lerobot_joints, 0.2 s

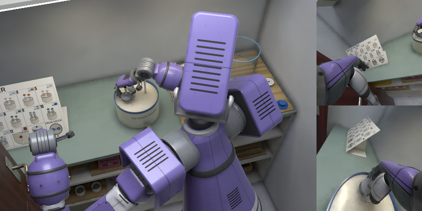R joints 62 21 -44 90 39 -73 11, 557 -37 153, 0 0 -100, 84 54 0, 43, tips 15 18 124, 23 76 125, 6 76 125, -10 42 56. L joints 21 60 24 127 63 -95 21, 392 376 312, 0 0 -100, -100 0 0, 96, tips 15 12 123, 21 -106 124, 4 -106 125, -13 -107 122. Torso joints 498. Base. Camera -337 417 1307, 51 -36 -78, -61 -80 -3
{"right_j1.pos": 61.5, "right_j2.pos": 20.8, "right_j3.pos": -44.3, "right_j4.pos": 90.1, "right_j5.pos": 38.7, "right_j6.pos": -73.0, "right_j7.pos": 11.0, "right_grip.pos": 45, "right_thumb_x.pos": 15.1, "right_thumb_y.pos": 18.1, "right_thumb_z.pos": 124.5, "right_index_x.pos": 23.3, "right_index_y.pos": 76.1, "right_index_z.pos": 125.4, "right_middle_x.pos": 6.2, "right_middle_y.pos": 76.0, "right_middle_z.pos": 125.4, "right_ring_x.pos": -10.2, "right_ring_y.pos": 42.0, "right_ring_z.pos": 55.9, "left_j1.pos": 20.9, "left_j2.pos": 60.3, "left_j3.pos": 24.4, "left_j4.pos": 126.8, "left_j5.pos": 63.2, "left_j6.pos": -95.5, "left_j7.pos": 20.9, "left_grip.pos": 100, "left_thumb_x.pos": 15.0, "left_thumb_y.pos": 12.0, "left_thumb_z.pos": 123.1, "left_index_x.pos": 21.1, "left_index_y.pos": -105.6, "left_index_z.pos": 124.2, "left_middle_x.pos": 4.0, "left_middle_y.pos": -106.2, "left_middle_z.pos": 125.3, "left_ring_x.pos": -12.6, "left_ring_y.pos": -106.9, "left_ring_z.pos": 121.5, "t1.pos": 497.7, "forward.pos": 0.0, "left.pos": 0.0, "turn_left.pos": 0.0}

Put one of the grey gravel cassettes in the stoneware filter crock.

{"right_j1.pos": 60.6, "right_j2.pos": 20.7, "right_j3.pos": -44.5, "right_j4.pos": 89.4, "right_j5.pos": 38.1, "right_j6.pos": -71.6, "right_j7.pos": 10.6, "right_grip.pos": 29, "right_thumb_x.pos": 15.1, "right_thumb_y.pos": 27.6, "right_thumb_z.pos": 123.0, "right_index_x.pos": 23.3, "right_index_y.pos": 72.1, "right_index_z.pos": 124.9, "right_middle_x.pos": 6.2, "right_middle_y.pos": 71.5, "right_middle_z.pos": 124.4, "right_ring_x.pos": -10.2, "right_ring_y.pos": 43.0, "right_ring_z.pos": 55.9, "left_j1.pos": 20.9, "left_j2.pos": 60.3, "left_j3.pos": 24.3, "left_j4.pos": 126.7, "left_j5.pos": 63.2, "left_j6.pos": -95.5, "left_j7.pos": 20.9, "left_grip.pos": 100, "left_thumb_x.pos": 15.0, "left_thumb_y.pos": 12.0, "left_thumb_z.pos": 123.1, "left_index_x.pos": 21.1, "left_index_y.pos": -105.6, "left_index_z.pos": 124.2, "left_middle_x.pos": 4.0, "left_middle_y.pos": -106.2, "left_middle_z.pos": 125.3, "left_ring_x.pos": -12.6, "left_ring_y.pos": -106.9, "left_ring_z.pos": 121.5, "t1.pos": 497.8, "forward.pos": 0.0, "left.pos": 0.0, "turn_left.pos": 0.0}
